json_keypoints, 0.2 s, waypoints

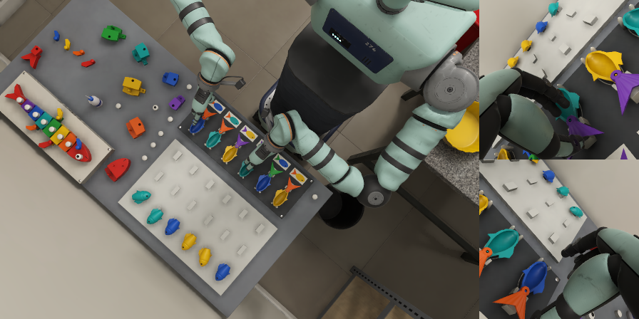R 467 -213 897, 5 0 -100, 99 9 5, 61, tips 12 -11 103, 13 89 104, 5 37 63. L 465 -1 847, 4 0 -100, -100 2 -4, 33, tips 12 -17 104, 20 -62 106, 6 -62 105. Base. Camera 569 23 1838, -7 -6 -100, -67 74 0
{"right": {"points": [461.3, -213.4, 1016.5, 426.7, -217.1, 894.8, 506.8, -209.5, 898.4], "thumb": [12.5, -10.6, 103.1], "index": [12.9, 88.6, 104.0], "middle": [5.3, 36.6, 62.5]}, "left": {"points": [459.8, -1.0, 967.3, 438.5, -0.2, 846.3, 491.1, -1.2, 848.5], "thumb": [12.4, -16.7, 104.5], "index": [20.5, -62.2, 105.6], "middle": [5.7, -61.6, 104.9]}, "base": [0.0, 0.0, 0.000]}

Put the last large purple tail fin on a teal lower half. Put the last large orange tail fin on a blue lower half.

{"right": {"points": [457.3, -200.6, 1008.9, 437.6, -210.8, 888.1, 483.9, -186.6, 889.8], "thumb": [12.6, 9.0, 104.2], "index": [12.9, 68.7, 105.2], "middle": [5.3, 36.4, 63.3]}, "left": {"points": [460.3, 1.3, 981.3, 437.1, 2.1, 860.6, 490.4, 1.2, 862.2], "thumb": [12.2, -16.3, 104.5], "index": [20.4, -63.8, 105.5], "middle": [5.7, -61.6, 104.8]}, "base": [0.1, 0.0, 0.000]}
